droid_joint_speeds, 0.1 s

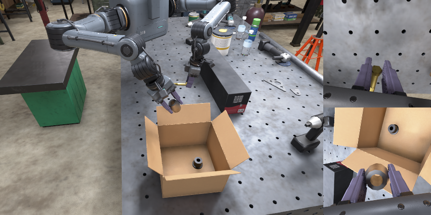R joints 110 62 -106 96 -58 18 -38, 582 -305 282, 34 42 -84, -12 -87 -48, 44. L joints 101 9 -104 94 -71 18 41, 430 -38 183, -12 -13 -98, 71 -71 0, 23. Torso joints 728. Base. Camera 993 -750 811, -55 50 -67, 67 74 0

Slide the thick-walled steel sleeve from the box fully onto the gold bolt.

[-0.19, 0.69, 0.21, 0.67, 0.46, 0.12, 0.28, 0.64, -0.07, -0.09, 0.08, -0.10, -0.01, -0.09, 0.40, 1.00, 0.000, 0.000, 0.000, 0.00]
